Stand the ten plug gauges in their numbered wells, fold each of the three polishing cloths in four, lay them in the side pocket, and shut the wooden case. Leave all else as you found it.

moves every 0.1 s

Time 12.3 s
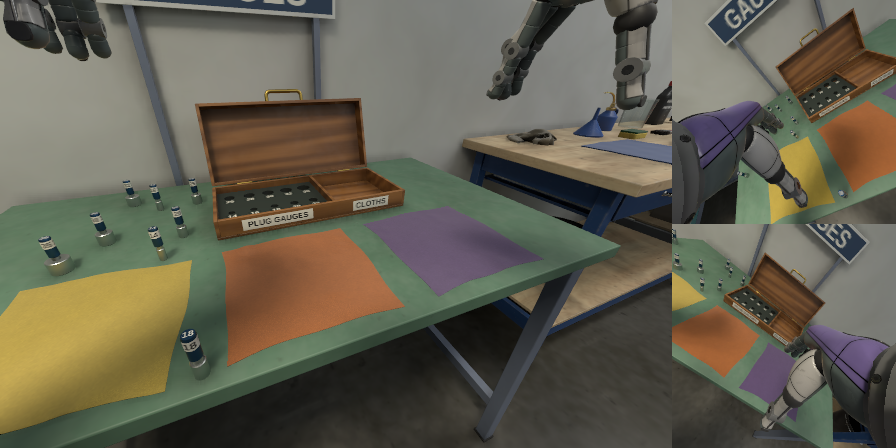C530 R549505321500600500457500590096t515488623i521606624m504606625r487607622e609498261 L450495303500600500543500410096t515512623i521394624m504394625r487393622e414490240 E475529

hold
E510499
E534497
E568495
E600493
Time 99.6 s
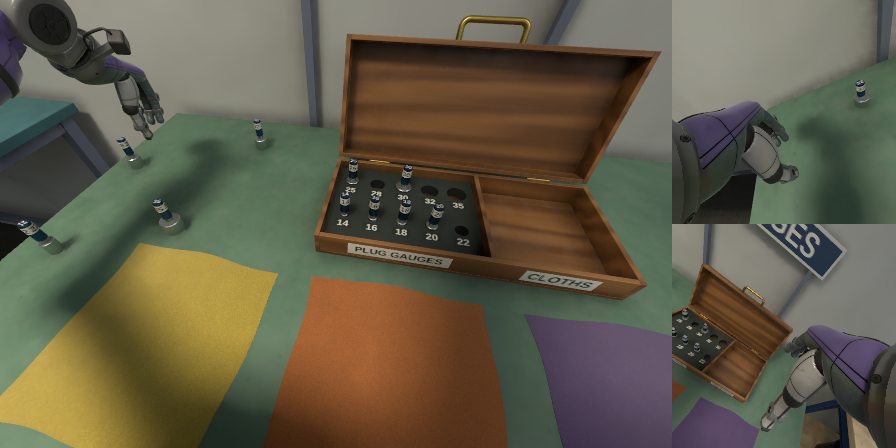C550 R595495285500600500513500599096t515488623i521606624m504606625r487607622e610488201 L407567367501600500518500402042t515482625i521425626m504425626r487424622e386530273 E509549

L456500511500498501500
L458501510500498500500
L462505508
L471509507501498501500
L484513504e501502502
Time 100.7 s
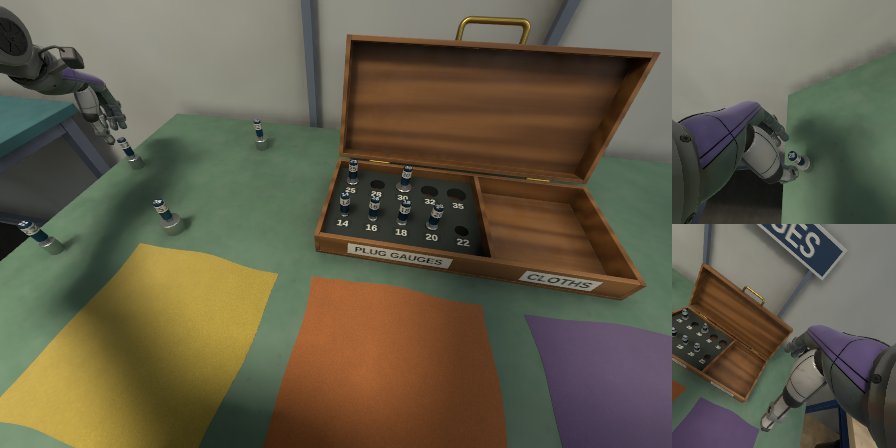C550 R595495285500600500513500599096t515488623i521606624m504606625r487607622e611488201 L382573373500600500522500402042t515482625i521425626m504425626r487424622e388531274 E509549

hold
L500503500
L500506500
L500509500
L500512501
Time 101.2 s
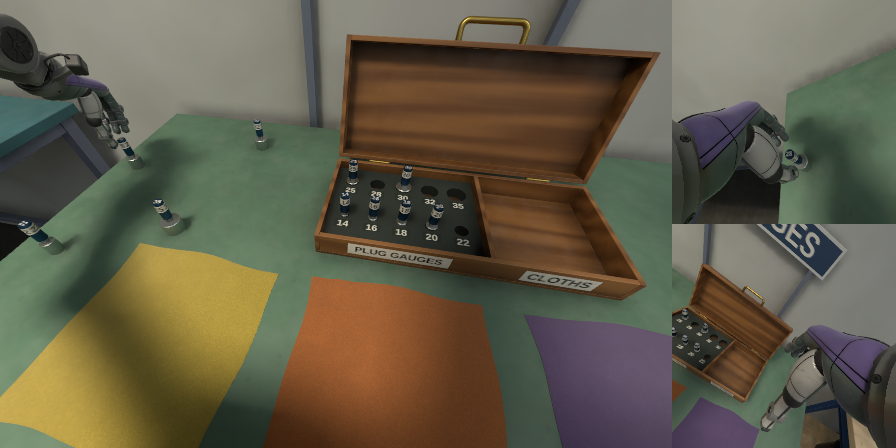C550 R595495285500600500513500599096t515488623i521606624m504606625r487607622e610488201 L382576373500600500522500402042t515482625i521425626m504425626r487424622e388532274 E509549

L500515501
L500516500
L500514500
L500510500
hold
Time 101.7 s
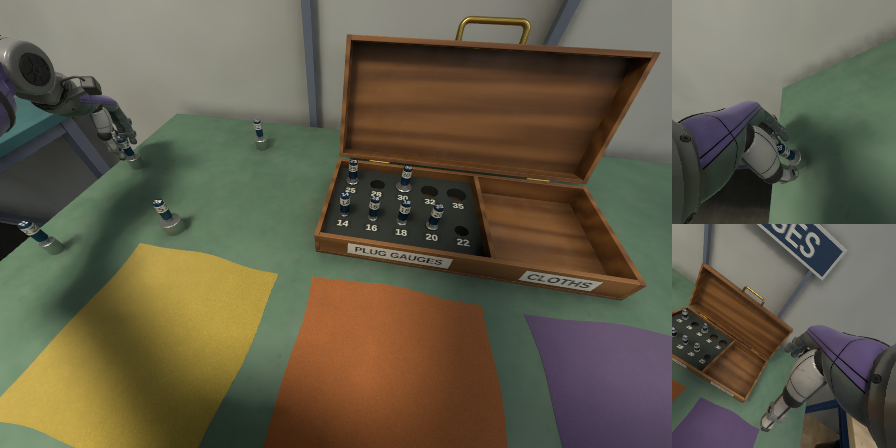C550 R595495285500600500513500599096t515488623i521606624m504606625r487607622e610488201 L382583373500600500522500402042t515482625i521425626m504425626r487424622e388535274 E509549

L500502500
hold
hold
Lt500496500i500504500m500504500r500503500
Lt500494500i500506500m500506500r500506500
Lt500494500i500506500m500506500
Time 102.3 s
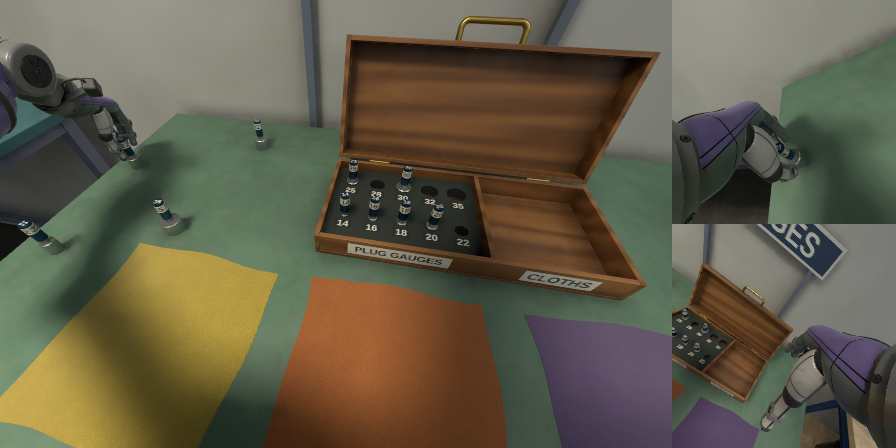C550 R595495285500600500513500599096t515488623i521606624m504606625r487607622e610488201 L382583373500600500522500402036t515479625i521428626m504428626r487427622e388535274 E509549

Lt500495500i500506500m500506500r500506500
Lt500496500i500506500m500506500r500506500
Lt500496500i500507500m500506500r500506500
Lt500495500i500507500m500506500r500506500
Lt500495500i500507500m500506500r500506500
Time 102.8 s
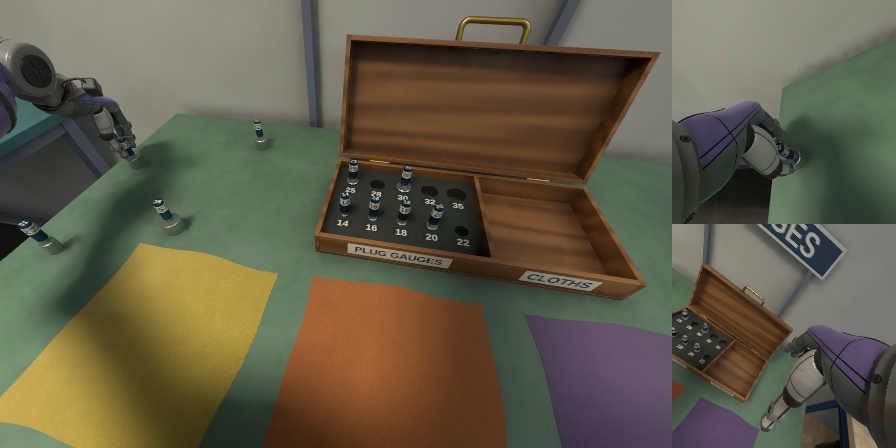C550 R595495285500600500513500599096t515488623i521606624m504606625r487607622e610488201 L382583373500600500522500402019t515472625i521438626m504437626r487436622e388535274 E509549

Lt500495500i500507500m500506500r500506500
Lt500495499i500502499m500506499r500506500
Lt500497500m500506499r500506500
Lt500500499m500506500r500506500
Lt500495499i500506499m500501499r500505500
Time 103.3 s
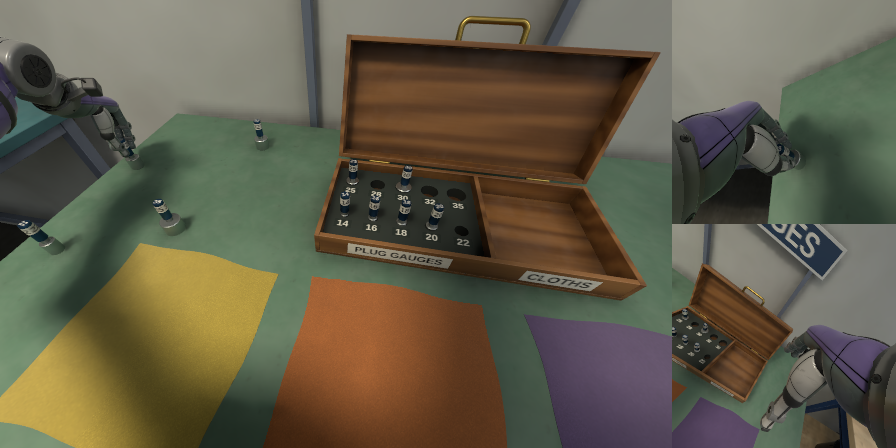C550 R595495285500600500513500599096t515488623i521606624m504606625r487607622e610488201 L382583373500600500522500402010t515468625i521441625m504444626r487445622e388535274 E509549

Lt501487496i499510498m500502498
Lt501484495i499510497
Lm501503498
Li499510496m501504498r500501500
hold
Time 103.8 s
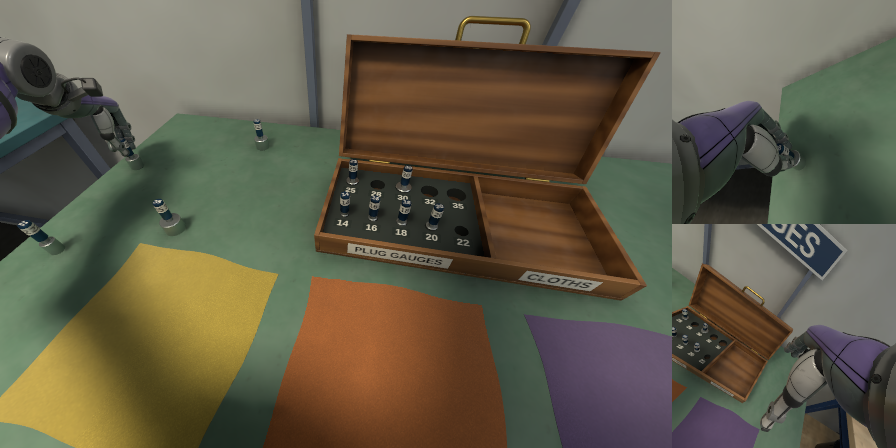C550 R595495285500600500513500599096t515488623i521606624m504606625r487607622e610488201 L382583373500600500522500402008t515466624i521443626m504445625r487449622e388535274 E509549

hold
L500496500
L500491500
L500483500
L500478500
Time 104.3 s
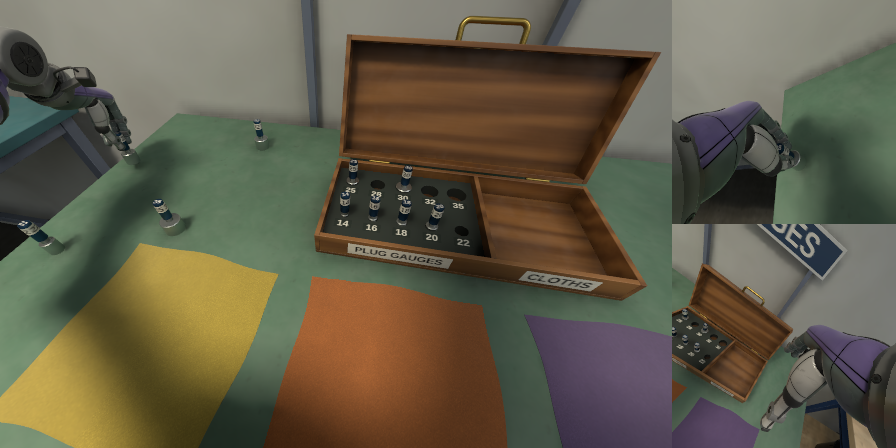C550 R595495285500600500513500599096t515488623i521606624m504606625r487607622e611488201 L382578373500600500522500402008t515466624i521442626m504445625r487450622e388534274 E509549

L500472500t502485495i499511496
L501467500t502483495i499513496m500505498
L503462500t502481493i499514495
L507463499m500506497
L519471496500501500500t502481493e499487498
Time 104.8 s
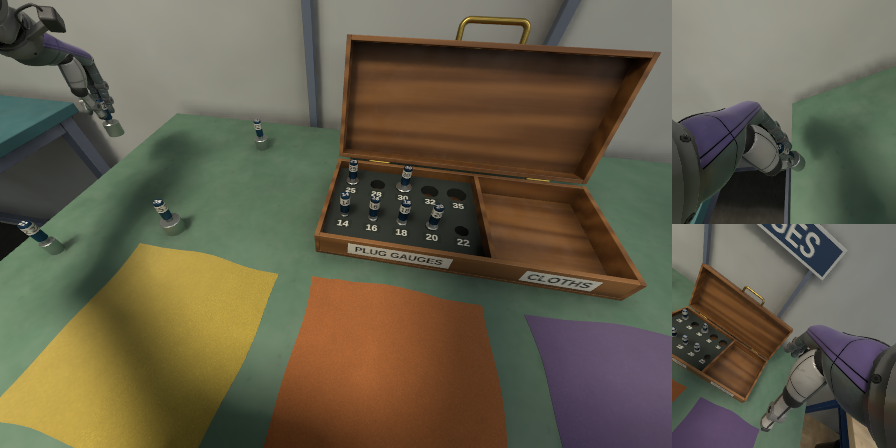C550 R595495285500600500514500599096t515488623i521606624m504606625r487607622e611488201 L385560373500600500522500402007t515465624i521442626m503445625r487450622e388528276 E509549

L531484494500502500500
L538494493500503500500
L540498493500504500500
L540500493500504500500
L541500492500503500500
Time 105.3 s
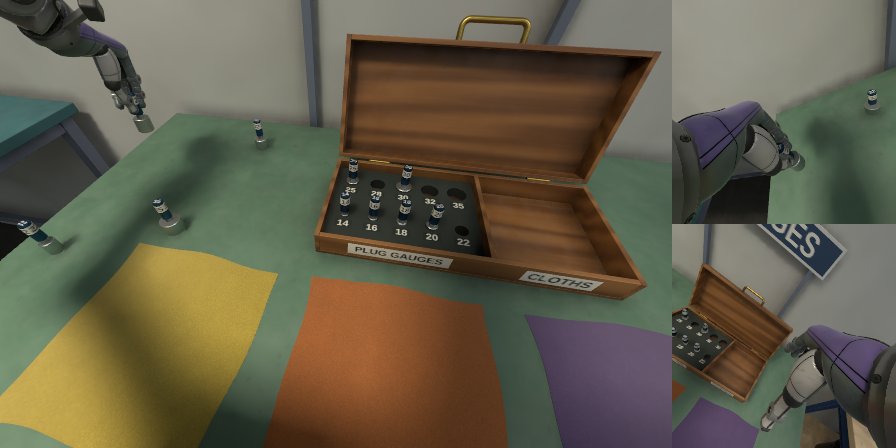C550 R595495285500600500514500599096t515488623i521606624m504606625r487607622e610487201 L405558369499600501516501401007t515465624i521442626m503445625r487450622e388527274 E509549

L540500492500503500500
L540499493500503499500
L540499493499503499500
L540500493499503500500e508497509
L541500493500504500500e509497510
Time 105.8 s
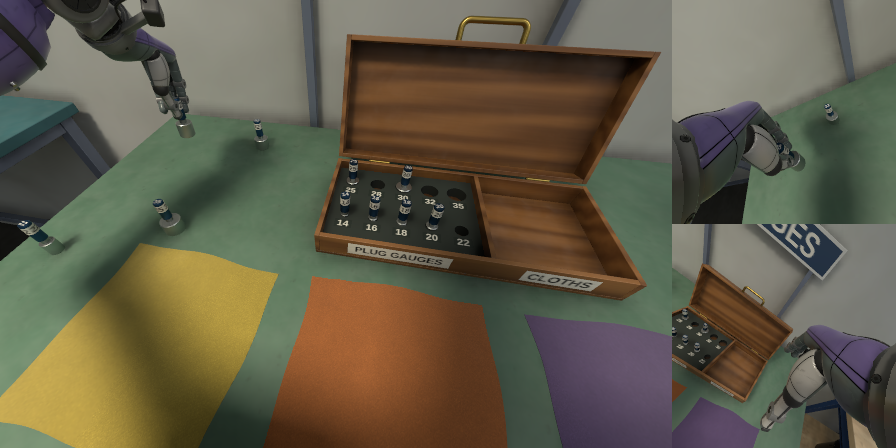C550 R595495285500600500513500599096t515488623i521606624m504606625r487607622e610488201 L427558366499600500511501401007t515465624i521442626m503445625r487450622e390527278 E509549

L540499493500503500500e508498508
L540500492500503500500
L540499493500503500500
L540499493500503499500
L540500493500504499500
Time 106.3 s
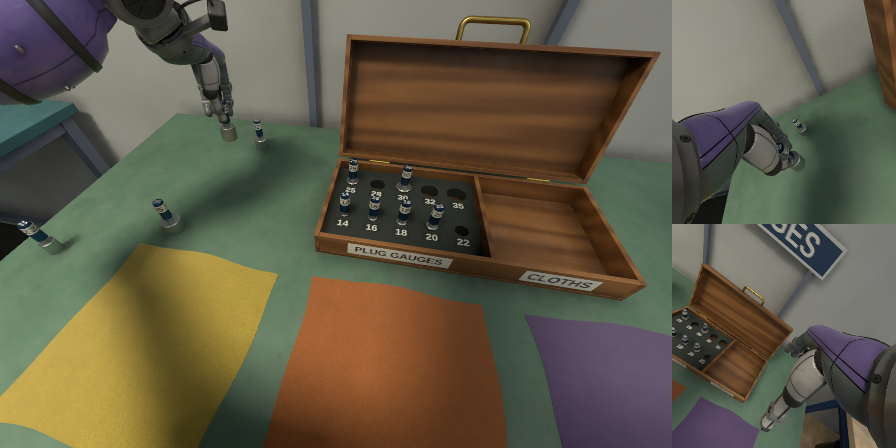C550 R595495285500600500513500599096t515488623i521606624m504606625r487607622e610487201 L448558362500600501505501400007t515465624i521442626m503445625r487450622e396527284 E509549

L540500492500504500500
L540500492499503500500e517496513
L540500493500503500500
L539499493500503500500
L540499493500503500500
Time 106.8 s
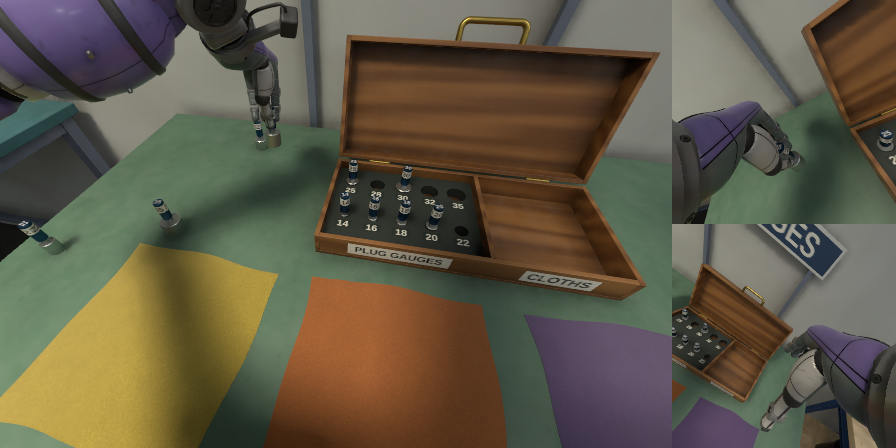C550 R595496285500600500513500599096t515488623i521606624m504606625r487607622e611488201 L470558358500600501499501400007t515465624i521442626m503445625r487450622e406526292 E509549

L540499493500503500500
L540500492500503500500i499515494m501505498
L540500492500503500500e526495512
L541499493500503500500
L540499493500503500500
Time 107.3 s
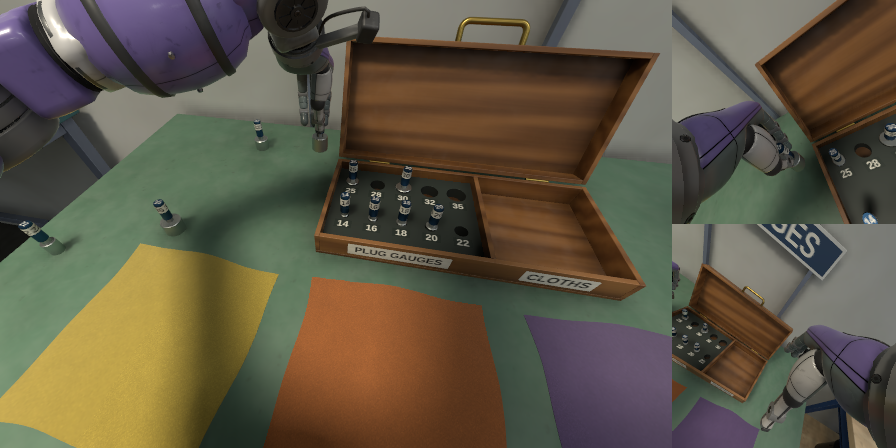C550 R595496285500600500513500599096t515488623i521606624m504606625r487607622e611488201 L491558355500600501493501400007t515465624i520442626m504445625r487450622e420525299 E509549

L540500492500504499500
L540500493501504499500
L541500493501503500500
L539502493500503500500e531497506
L531512494e524501504
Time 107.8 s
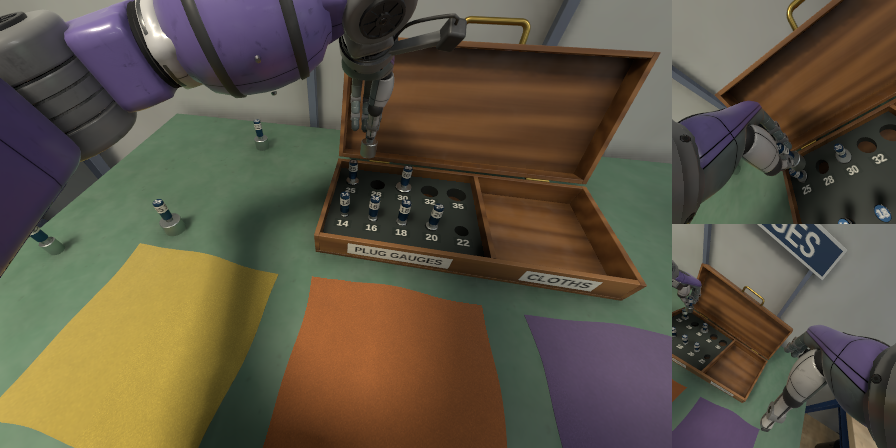C550 R595495285500600500514500599096t515488623i521606624m504606625r487607622e610487201 L513559351500600501487501401007t515465624i520442626m504445625r487450622e436524303 E509549

L521523496500501500500
L511527498
L503526499
L500521499
L499515500
